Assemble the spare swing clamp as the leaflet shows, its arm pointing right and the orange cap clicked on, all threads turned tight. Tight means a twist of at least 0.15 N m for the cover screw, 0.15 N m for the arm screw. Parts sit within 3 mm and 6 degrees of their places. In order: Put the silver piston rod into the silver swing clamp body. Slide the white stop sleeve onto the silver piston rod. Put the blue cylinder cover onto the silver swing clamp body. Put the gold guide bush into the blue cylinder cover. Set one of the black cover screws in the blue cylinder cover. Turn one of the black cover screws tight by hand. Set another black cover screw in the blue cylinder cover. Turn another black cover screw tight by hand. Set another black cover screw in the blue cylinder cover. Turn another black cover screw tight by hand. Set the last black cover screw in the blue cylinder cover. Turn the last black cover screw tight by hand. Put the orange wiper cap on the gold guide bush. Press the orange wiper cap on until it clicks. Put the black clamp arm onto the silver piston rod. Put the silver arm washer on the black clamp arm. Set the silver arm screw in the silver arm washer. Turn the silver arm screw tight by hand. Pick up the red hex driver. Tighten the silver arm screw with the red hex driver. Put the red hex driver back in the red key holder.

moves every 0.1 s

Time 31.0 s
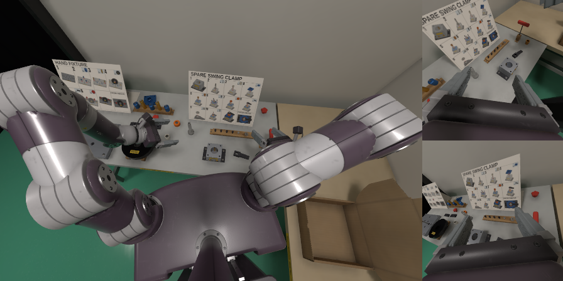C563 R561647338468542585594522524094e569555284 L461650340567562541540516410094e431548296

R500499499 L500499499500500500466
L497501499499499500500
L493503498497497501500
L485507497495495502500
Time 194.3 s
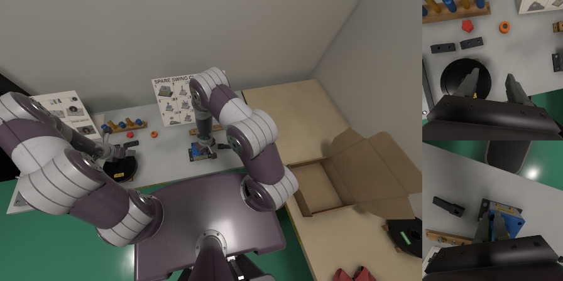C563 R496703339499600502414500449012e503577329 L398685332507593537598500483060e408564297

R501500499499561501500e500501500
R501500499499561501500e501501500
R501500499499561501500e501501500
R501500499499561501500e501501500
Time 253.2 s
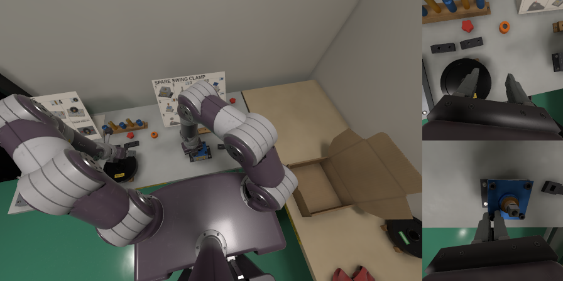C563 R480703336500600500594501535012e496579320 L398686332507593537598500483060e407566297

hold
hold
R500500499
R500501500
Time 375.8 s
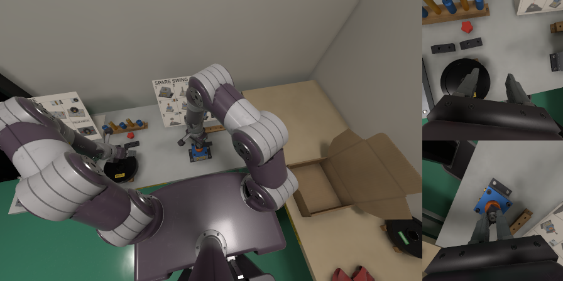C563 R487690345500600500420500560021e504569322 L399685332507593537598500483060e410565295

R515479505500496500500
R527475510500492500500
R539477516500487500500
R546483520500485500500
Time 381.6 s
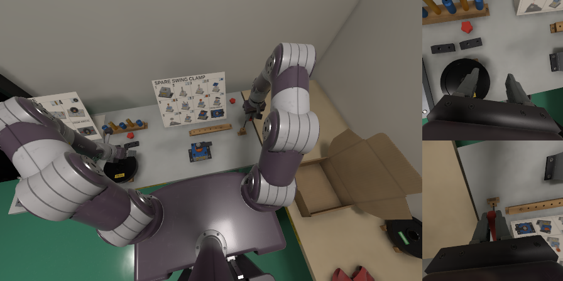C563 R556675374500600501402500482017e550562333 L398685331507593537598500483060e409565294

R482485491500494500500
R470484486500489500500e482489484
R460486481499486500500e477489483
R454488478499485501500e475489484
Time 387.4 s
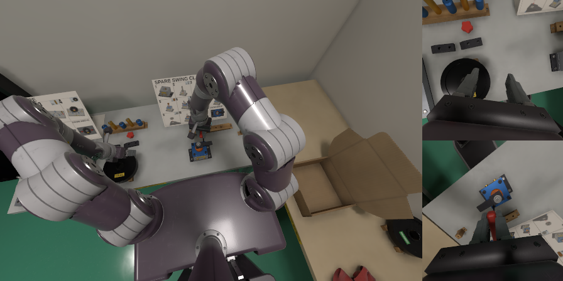C563 R492673349500600500403500523017e513557318 L399684332507593537598500483060e410564295

R498501500500515501500
R499502500500511501500
R502499499500497500500
hold
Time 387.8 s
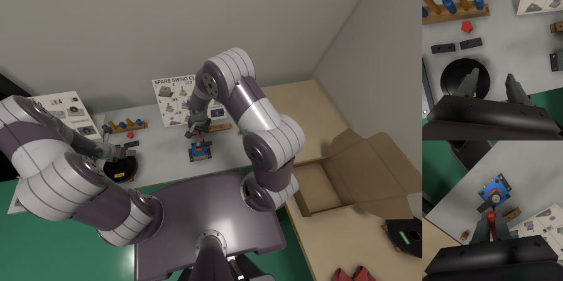C563 R491673349500600500404500529017e512557318 L399684332507593537598500483060e410564295

hold
hold
hold
R502499498501496500500
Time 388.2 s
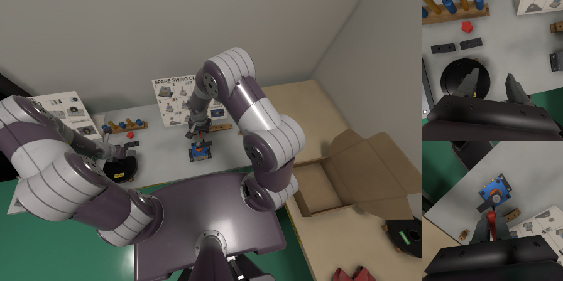C563 R491673349500600500404500528017e513557317 L399684332507593537598500483060e410564294

R503499499500493500500
hold
R502498500
R501494500500499500500
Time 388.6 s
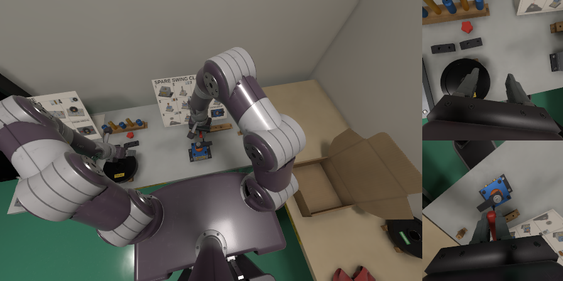C563 R492673349500600499402500522017e513557317 L399684332507593537598500483060e410564294

R500490498501497500500
R495485497501490500500
R489483496500482500500
R482486495500473500500
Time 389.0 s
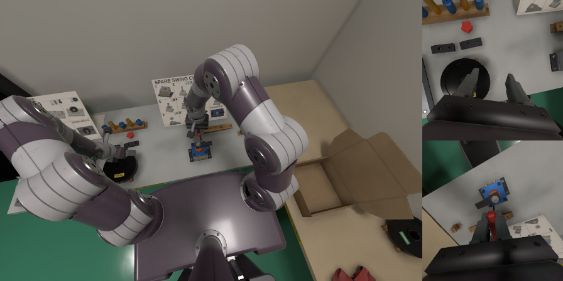C563 R489667348500600500400500508017e513553315 L398684332507593537598500483060e410564295

R478492495500467500500
R480502495500468500500
R485509496500474501500
R492512497500485501500
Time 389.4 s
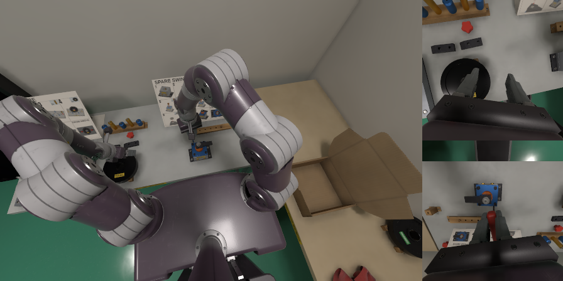C563 R480668346500600500407500462017e508555313 L399684332507593537598500483060e410564295

R498510498500494501500
R501506498
hold
hold
R501499499
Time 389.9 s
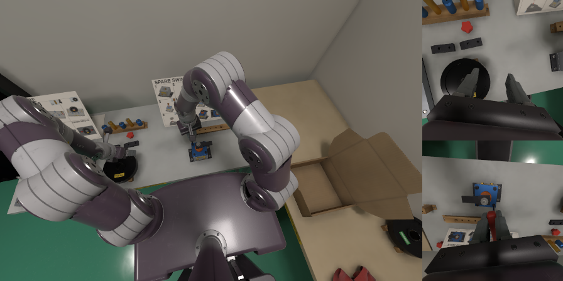C563 R480671346499600500408500460017e507557314 L399684332507593537598500483060e410564295

hold
R501501499
R501502499
R501504499
R501504499500501500500
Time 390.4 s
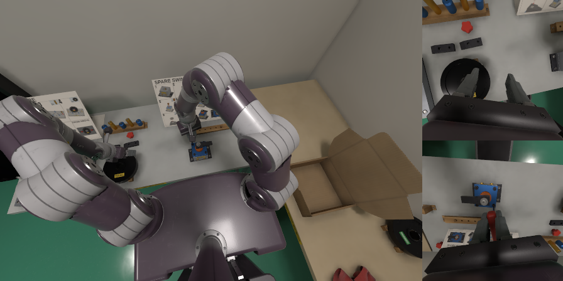C563 R480672346500600500408500460017e506558315 L399684332507593537598500483060e410564295

R500503499500506500500
R500502499500512501500
R499500499500516501500
R497499497501517500500
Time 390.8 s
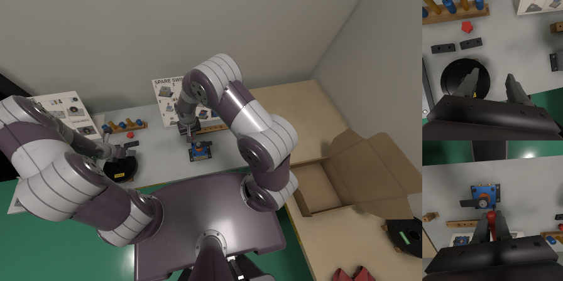C563 R479673346499600500403499474017e506559315 L399684332507593537598500483060e410564295

R498500498501516500500
R498500499500516501500
R498501499500517501500
R497501500500517500500
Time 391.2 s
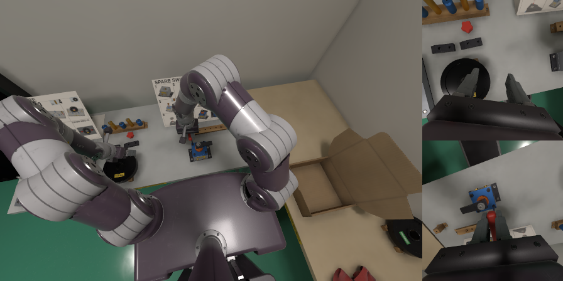C563 R478673345500600501400500497017e505559315 L399684332507593537598500483060e410564295

R498501500500517501500
R498501500500516501500
R499501500500513501500
R500501500500509501500
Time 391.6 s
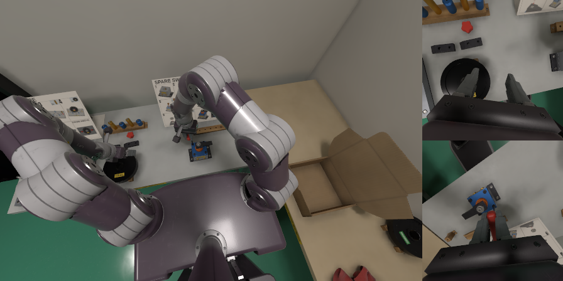C563 R476673346500600500402500518017e504559315 L399684332507593537598500483060e410564295

R500502500500508501500
R502499500500498500500
hold
hold
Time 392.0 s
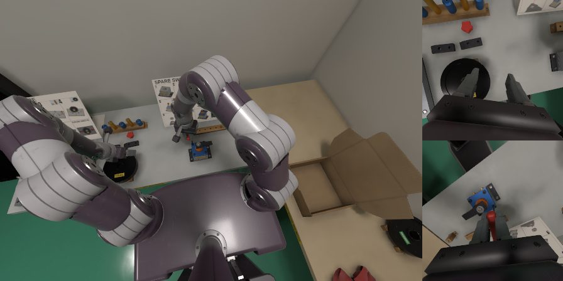C563 R476673346499600500402499518017e504559315 L399684332507593537598500483060e410564295

hold
hold
R502499499501496500500
R503499498501493500500
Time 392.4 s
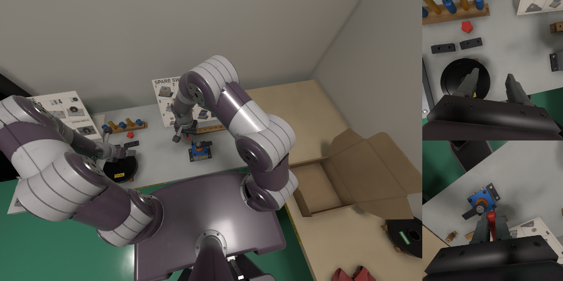C563 R476673346500600500401500516017e504559315 L399684332507593537598500483060e410564295

hold
hold
R501494499500499499500
R501487497500497499500
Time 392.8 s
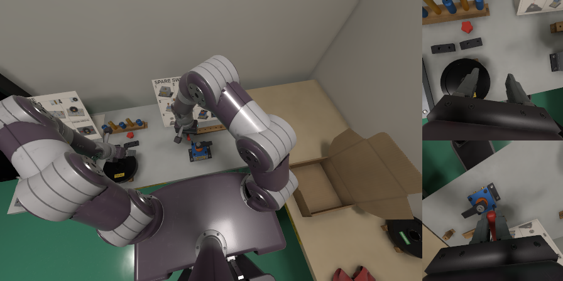C563 R477673345500600501401499512017e505559314 L399684332507593537598500483060e410564294

R505481490500489500500
R509478483500480500500
R514480474500470500500
R516486469500465500500
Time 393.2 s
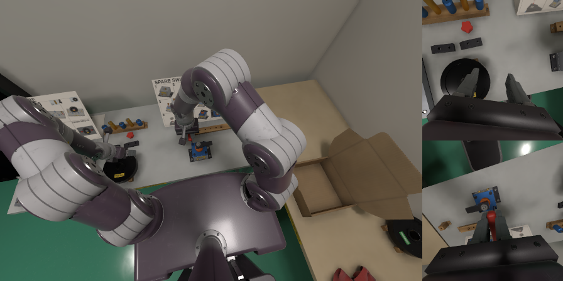C563 R479664339500600501401500485017e509551308 L399684332507593537598500483060e410564294

R513502472500468499500
R509516481499476499500
R505520490499487499500
R503516495500495500500
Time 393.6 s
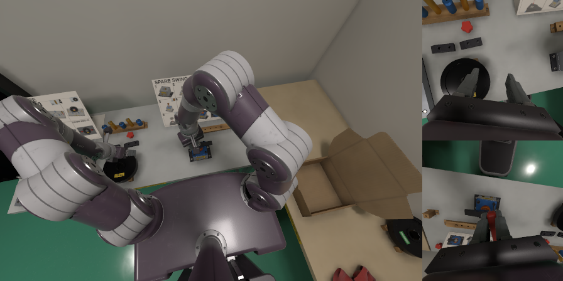C563 R483669331501600501412501452017e508551306 L399684332507593537598500483060e410564295

R502508498
hold
hold
hold
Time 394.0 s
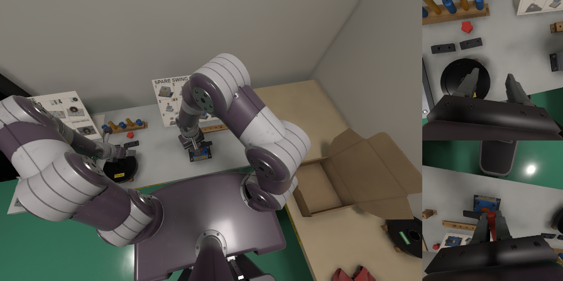C563 R483671330500600501413501451017e507553306 L399684332507593537598500483060e410564294

R501500499
R500501499
R500502499
R501503499
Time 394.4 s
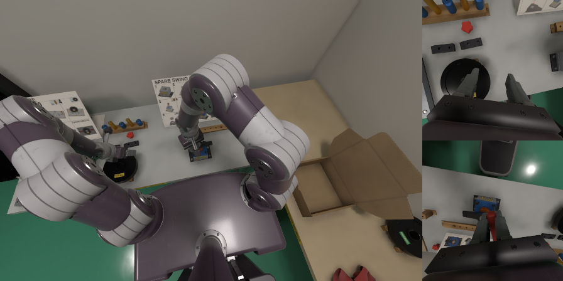C563 R483672330500600501413501451017e507553306 L399684332507593537598500483060e410564295

R503504499500501501500
R502503499500507501500
R499502498500513500500
R497500498500516499500
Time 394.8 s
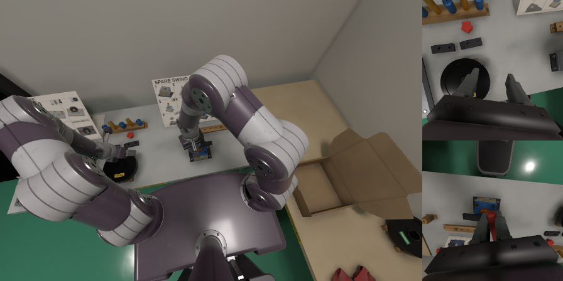C563 R482673330500600501409500459017e506554307 L398684332507593537598500483060e410564295

R498500498500516500500
R499500499500516501500
R499501499500516501500
R499501499500516501500
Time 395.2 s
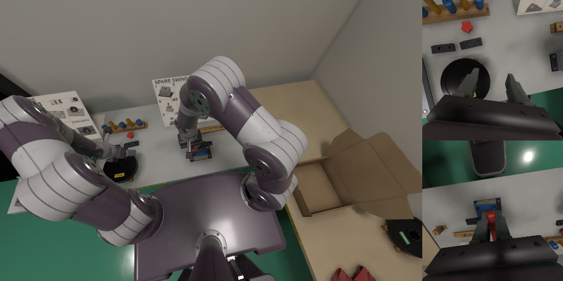C563 R481673330500600501402500478017e506554307 L399684332507593537598500483060e410564295

R497501499500517500500
R498501499500514500500
R501499500500496500500
R503499500500492501500
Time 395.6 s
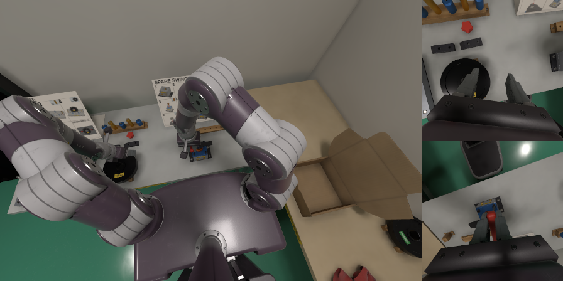C563 R480673330500600500400500492017e505555307 L399684332507593537598500483060e410564295

hold
hold
hold
R502499499501497500500
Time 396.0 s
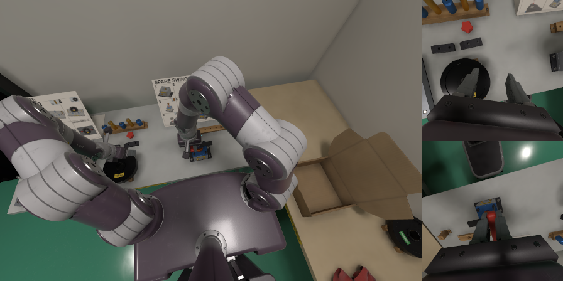C563 R481673330500600500401500489017e505554307 L399684332507593537598500483060e410564295

R503499499501494500500
R502499500500495500500
R502498500500498500500
R502495500
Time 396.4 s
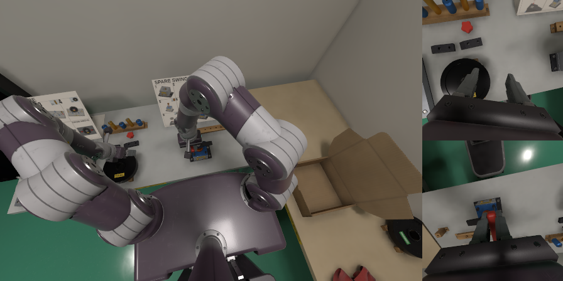C563 R481673330500600500401500483017e506554307 L399684332507593537598500483060e410564295

R504489499501499500500
R511482501501495500500
R520477503500491500500
R532479506500486500500
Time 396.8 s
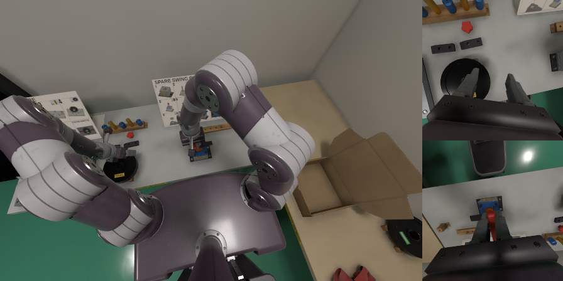C563 R485666330499600501403499476017e511549305 L399684332507593537598500483060e410564295

R537486507500483499500
R533502506500485499500
R523517504500490499500
R512520502500495499500
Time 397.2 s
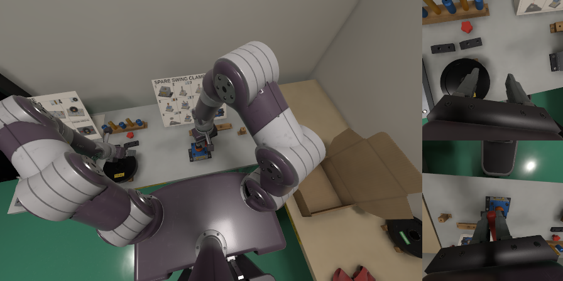C563 R497667333499600500409500458017e517548307 L398684332507593537598500483060e409564295

R504515500
R502507499501499500500
R502502498
hold
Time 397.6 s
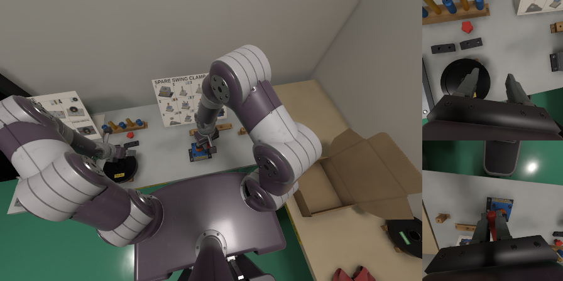C563 R499671333500600501410500456017e516550309 L399684332507593537598500483060e410564294

hold
hold
R500501500
R500503499
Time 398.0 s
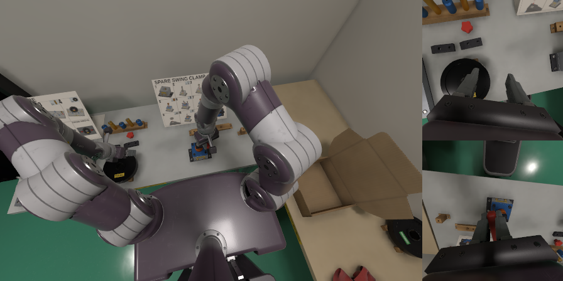C563 R499671333500600501410500456017e516550309 L398684332507593537598500483060e410564295

R501504499
R500503499500501500500
R499502499500507500500
R499502499500513501500
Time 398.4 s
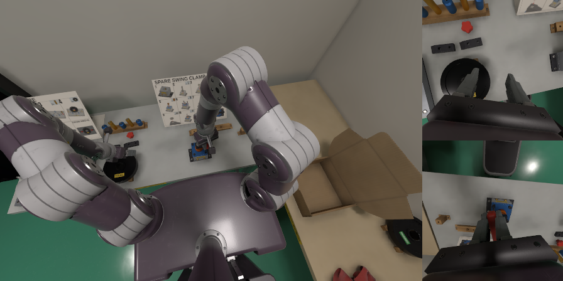C563 R498672333501600501409501459017e515551310 L398684332507593537598500483060e410564295

R498502499500516501500
R498502499500517501500
R498501499500517501500
R498501499500517501500
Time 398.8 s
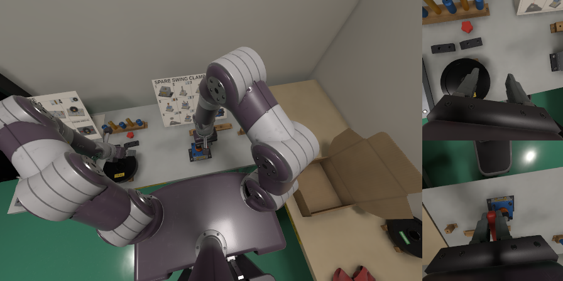C563 R497672333500600501402500482017e515552310 L399684332507593537598500483060e410564295

R499501499500516501500
R498501498501516501500
R497501499501517500500
R497500500500517500500
